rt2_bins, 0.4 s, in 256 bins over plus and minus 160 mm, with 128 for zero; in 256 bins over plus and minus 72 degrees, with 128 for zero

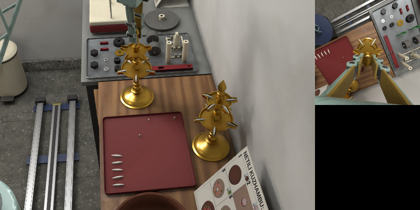R 665 -527 348, 0 0 -100, 84 -54 0, 27. Camera -563 -461 1283, 67 -9 -74, -11 -99 2

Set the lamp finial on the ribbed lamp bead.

0 128 128 117 128 128 128 254
